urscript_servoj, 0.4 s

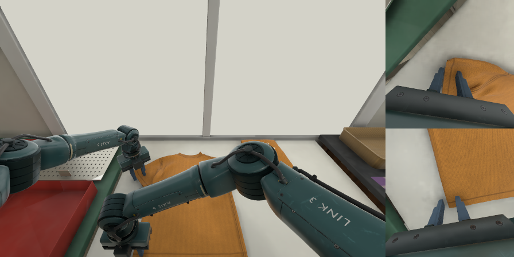R joints 77 -18 -114 75 -97 68 98, 312 166 795, 0 1 -100, 0 -100 -1, 27. L joints 78 24 -108 52 -84 65 64, 584 224 794, 0 -1 -100, 58 -81 1, 29. Torso joints 413. Base. Head 0 35. Camera 117 0 1358, 82 0 -57, 0 -100 0
servoj([1.3493, -0.3214, -1.9865, 1.3151, -1.6990, 1.1804, 1.7072]) # right
rq_move(192) # right
servoj([1.3686, 0.4220, -1.8824, 0.9074, -1.4644, 1.1425, 1.1120]) # left
rq_move(188) # left
set_torso([0.413])
set_base([0.000, 0.000, 0.0000])
set_head([-0.0010, 0.6115])

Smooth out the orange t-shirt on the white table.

servoj([1.3558, -0.2949, -1.9907, 1.3529, -1.7092, 1.1685, 1.7210]) # right
rq_move(217) # right
servoj([1.3609, 0.3963, -1.8805, 0.8738, -1.4619, 1.1445, 1.1049]) # left
rq_move(215) # left
set_base([0.000, 0.000, -0.0001])
